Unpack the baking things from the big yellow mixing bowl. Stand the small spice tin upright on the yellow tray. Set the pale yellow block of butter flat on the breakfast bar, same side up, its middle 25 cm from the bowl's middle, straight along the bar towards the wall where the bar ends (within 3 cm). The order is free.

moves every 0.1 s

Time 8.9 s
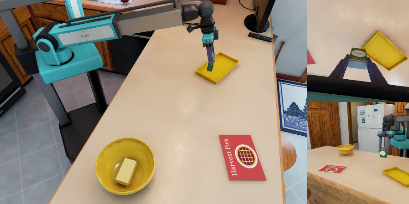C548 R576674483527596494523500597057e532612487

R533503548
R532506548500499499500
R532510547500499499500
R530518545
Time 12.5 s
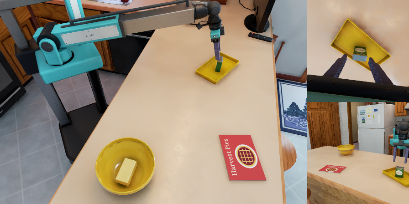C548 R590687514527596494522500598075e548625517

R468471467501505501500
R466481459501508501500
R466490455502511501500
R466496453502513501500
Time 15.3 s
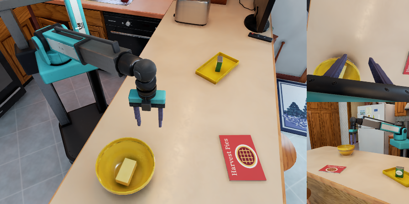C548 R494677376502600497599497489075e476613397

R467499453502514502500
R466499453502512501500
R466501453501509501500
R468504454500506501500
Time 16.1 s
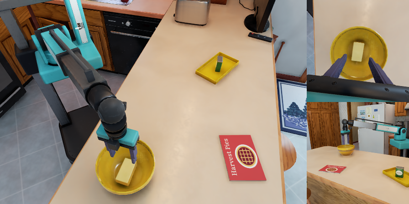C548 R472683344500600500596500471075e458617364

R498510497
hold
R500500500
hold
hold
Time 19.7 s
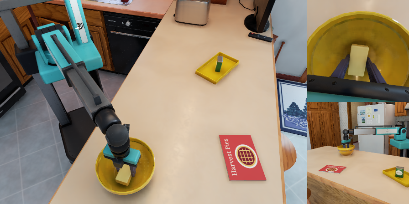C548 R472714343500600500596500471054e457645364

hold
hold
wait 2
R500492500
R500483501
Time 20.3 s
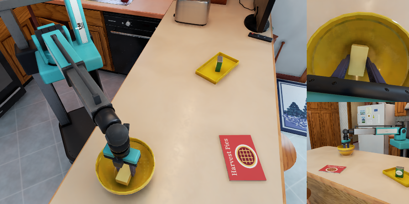C548 R472712343500600500596500471052e457644364

R500471502
R501461504
R502452506
R504449510
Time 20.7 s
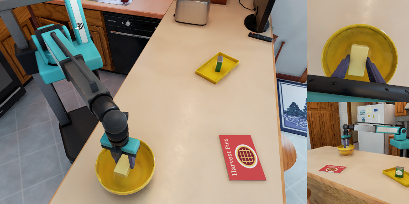C548 R472695345500600500596500471052e458631365

R507452521
R511460533
R515474544
R517487550
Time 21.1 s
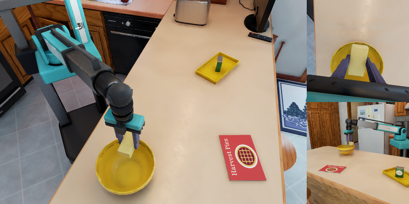C548 R477681360500600499596500471052e461616377

R518495552
R518499552
R518500553
R518502553
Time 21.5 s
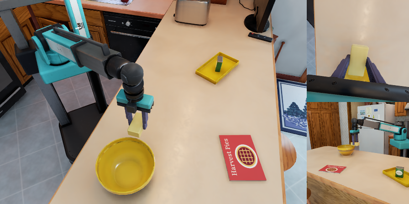C548 R484680383500600499596500471052e466616397

R518510551
R516520547
R513533537
R509543526
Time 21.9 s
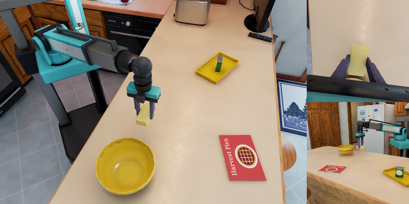C548 R490691400500600499596500471052e471623415

R505546514
R502543506
R500533501
R500522500
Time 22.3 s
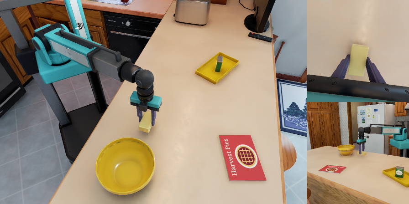C548 R491707403500600500596500471052e471638418

R500510500
hold
hold
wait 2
R500505500
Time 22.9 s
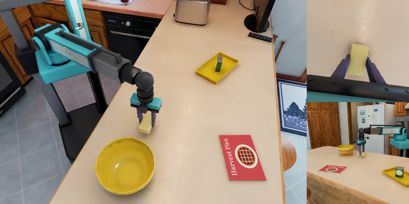C548 R491709403500600500596500471052e471641418

R500510500
R500512500
R500510500
R500508500
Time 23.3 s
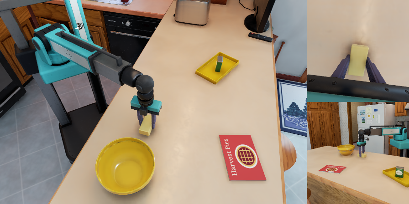C548 R491713403500600500596500471052e471645418

R500506500
R500504500
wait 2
R500499500
hold
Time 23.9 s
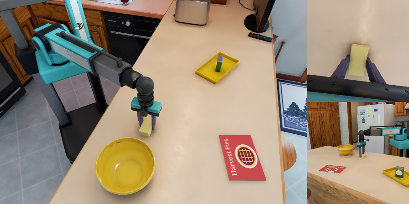C548 R491715403500600500596500471052e471646418

hold
hold
R500500500500500500524
hold
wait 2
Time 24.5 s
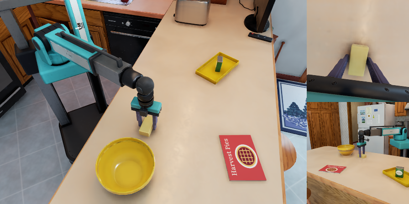C548 R491715403500600500596500471074e471646418

hold
hold
R500498500
R500492500
R500484500
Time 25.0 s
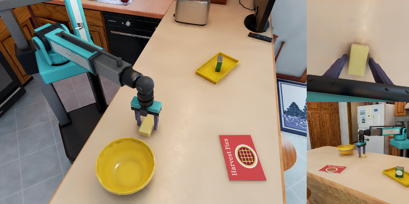C548 R491714403500600500596500471076e471645418

R500475500
R500467500
R500459499
R500457499
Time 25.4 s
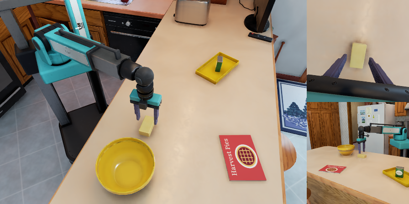C548 R491701403500600500596500471076e471634418

R500461500
R500469500
R500478500
R500486500
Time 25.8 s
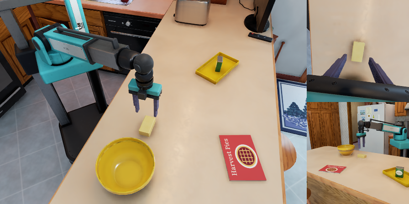C548 R491687403500600500596500471076e472622418

R500493500
hold
hold
hold
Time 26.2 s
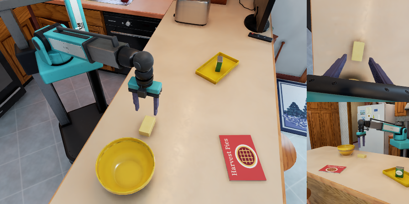C548 R491685403500600500596500471076e472621418

hold
hold
hold
hold
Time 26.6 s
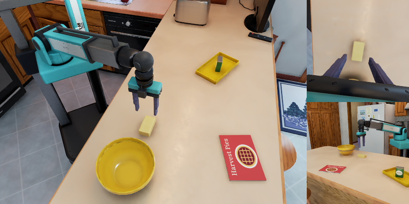C548 R491685403500600500596500471076e472621418

hold
hold
hold
hold
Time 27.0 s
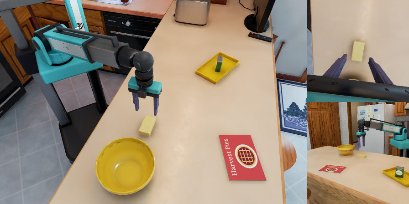C548 R491685403500600500596500471076e472621418

done
